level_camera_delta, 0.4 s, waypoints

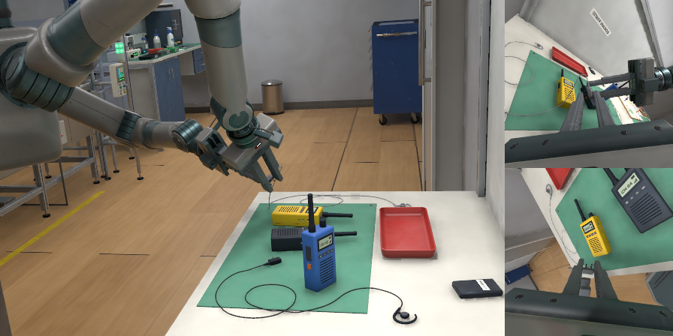R 12 408 1309, 27 78 57, -69 57 -44, 24. L -24 399 1357, 66 23 -72, -30 -79 -54, 24. Camera 1336, -2 27 96, 100 8 0

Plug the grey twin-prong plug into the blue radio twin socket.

R499500500500500500476 L522507475
